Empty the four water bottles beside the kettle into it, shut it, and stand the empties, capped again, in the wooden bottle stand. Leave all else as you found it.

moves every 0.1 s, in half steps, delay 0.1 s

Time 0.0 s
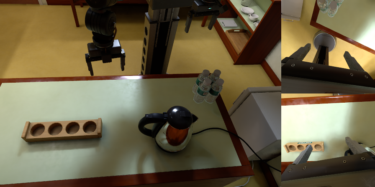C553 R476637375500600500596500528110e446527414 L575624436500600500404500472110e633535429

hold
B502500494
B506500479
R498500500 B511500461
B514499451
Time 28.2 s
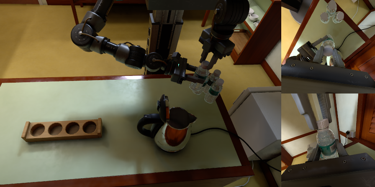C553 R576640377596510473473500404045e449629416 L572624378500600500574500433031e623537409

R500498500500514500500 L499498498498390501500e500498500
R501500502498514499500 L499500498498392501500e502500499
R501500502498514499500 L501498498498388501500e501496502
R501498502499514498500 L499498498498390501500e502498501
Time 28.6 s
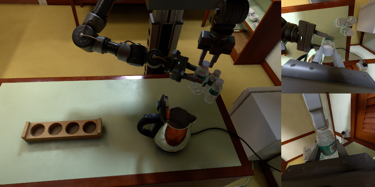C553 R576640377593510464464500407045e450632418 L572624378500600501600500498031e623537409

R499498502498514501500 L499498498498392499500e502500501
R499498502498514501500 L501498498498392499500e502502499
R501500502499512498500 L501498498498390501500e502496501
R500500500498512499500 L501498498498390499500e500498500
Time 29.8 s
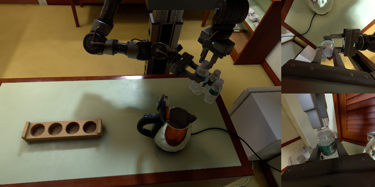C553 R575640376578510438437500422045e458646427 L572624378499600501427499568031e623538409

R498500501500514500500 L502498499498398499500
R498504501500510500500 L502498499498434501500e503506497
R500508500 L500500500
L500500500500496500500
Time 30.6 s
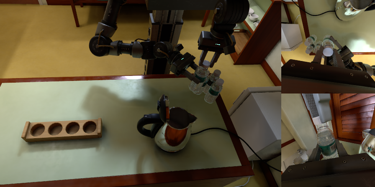C553 R575642376572510431431500427045e462650431 L572624378500600499401500515031e624539408

hold
hold
hold
hold
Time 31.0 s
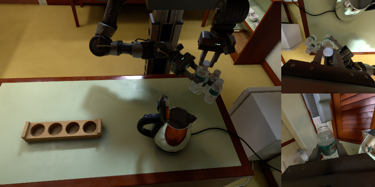C553 R575642376572509431431500427045e462650431 L572624378500600500401500515031e624539408

hold
L502488501
R500496500499500498500 L509476504500504500500
R498496492503502495500 L530466512500510500500
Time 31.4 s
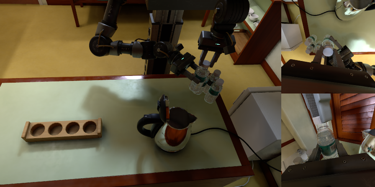C553 R575642376572509431431500427045e462650431 L572623378500600499401500515031e625537409

R496496478508504490500 L551464521500518500500
R495494460514508482500 L574466528500524500500e573468524
R492492446520512476500 L587474530502530499500e583466529
R489490439524514473500 L589478532502530499500e579458540
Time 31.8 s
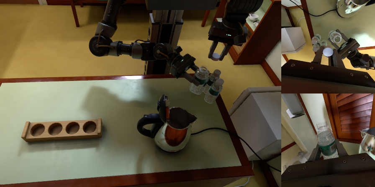C553 R574641370570507429429512431045e463649429 L584616382500600499404500529031e639531414

R488490435523514471500 L581480532502528499500e572460543
R486490435523514469500 L561484525500522500500e555476533
R485490438523514471500 L537490515500514500500e534490518
R487492437523514471500 L519496507e515496508
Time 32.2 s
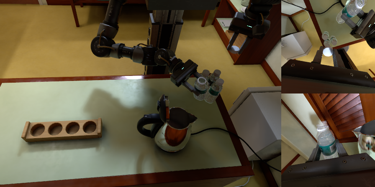C553 R571639356564506423428539443045e466648426 L600612388499600499412500547031e651525421

R486492435523514471500
R484490442523512471500
R485486452521510469500
R486486471521506469500
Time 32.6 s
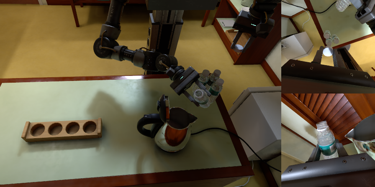C553 R568638343558506419435563458045e470647423 L601612388499600500412500548031e652525421

R488488485522504467500
R492492494522502467500
R498496501520500466500
R503500503520500466500
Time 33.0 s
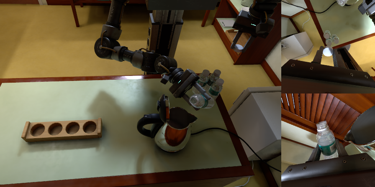C553 R566636339557505418452583471045e471649425 L601612389499600500412500548031e652525421

R508502506520500466500
R510504506520500466500
R508504506520500466500
R505502505520500468500
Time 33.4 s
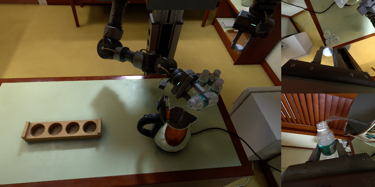C553 R568636340558502419475596485045e474652428 L601612389499600500412500548031e652525421

R505498503520500468500
R502494501520500466500
R501494502520500466500
R498490501520500466500
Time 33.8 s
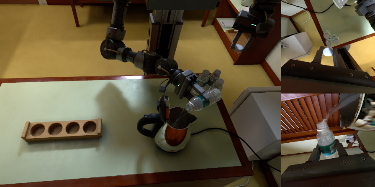C553 R569636341559500419500600500045e477655431 L601612389499600500412500548031e652525421

R493484498520500466500
R491484496520500468500
R490482494520500468500
R488480493520500466500
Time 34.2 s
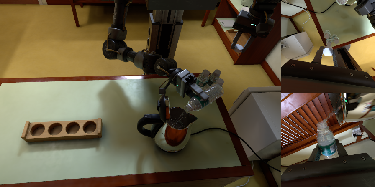C553 R567634340558497419524596514045e478656433 L601612389499600500412500548031e652525421

R488478493520500466500
R485478492520500466500
R483480492518500468500
R486486494514500475500
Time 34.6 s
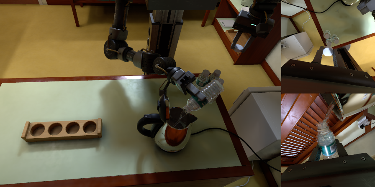C553 R564629338557495418548583528045e479657434 L601612389499600500412500548031e652525421

R493492496510500485500
hold
hold
hold
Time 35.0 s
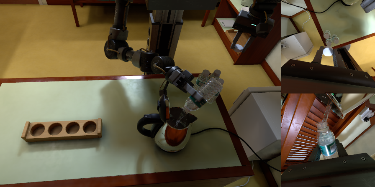C553 R563628337557494418555576533045e480657434 L601612389499600500412500548031e652525421

hold
hold
hold
hold
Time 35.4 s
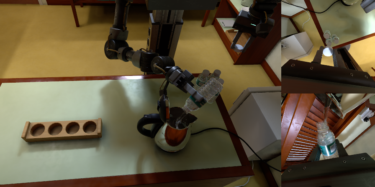C553 R563628337557494418555577533045e480657434 L601612389499600500412500548031e652525421

R500500500500500500506
hold
hold
R498500501
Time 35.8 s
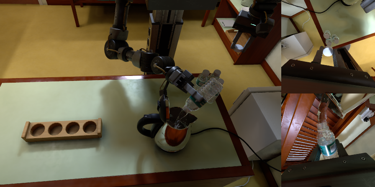C553 R563628337557494418555577533044e480657434 L601612389499600500412500548031e652525421

hold
hold
hold
hold
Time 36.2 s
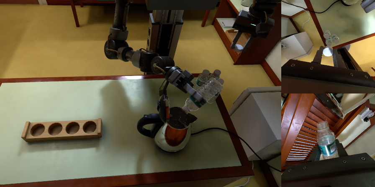C553 R563628337557494418555577533044e479657434 L601612389499600500412500548031e652525421

hold
R500500500500500500506
hold
hold
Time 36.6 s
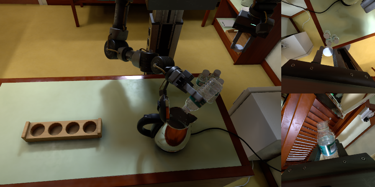C553 R563628337557494418555577533044e479657434 L601612389499600500412500548031e652525421

hold
hold
hold
hold
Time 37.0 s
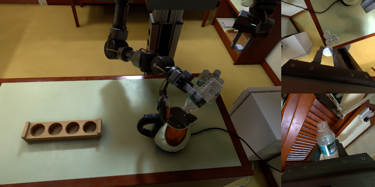C553 R563628337557494418555577533044e479657434 L601612389499600500412500548031e652525421

hold
hold
hold
hold
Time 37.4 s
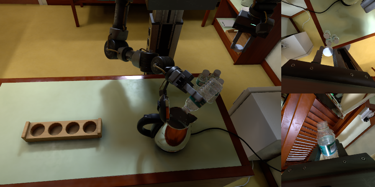C553 R563628337557494418555577533044e479657434 L601612389499600500412500548031e652525421

hold
hold
hold
hold
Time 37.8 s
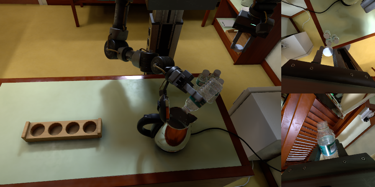C553 R563628337557494418555577533044e479657434 L601612389499600500412500548031e652525421

hold
R500500500486500518500
R500500500472502541500
R500500500455504564500
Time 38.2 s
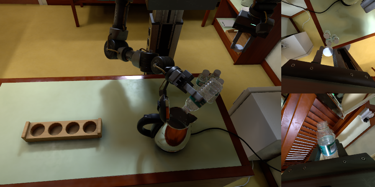C553 R563628337557494418544586525044e478656433 L601612389499600500412500548031e652525421

R500500500445506579500
R500500500440506585500
R501498502439506587500
R500498500444506582500
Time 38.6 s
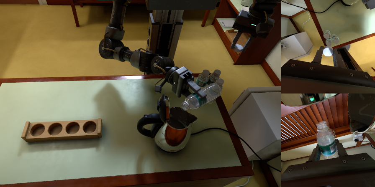C553 R563628337557494418494599488044e472651428 L601612389499600500412500548031e652525421

R501500502451506569500
R502504508467502546500
R505506519482498526500
R511510534485494523500
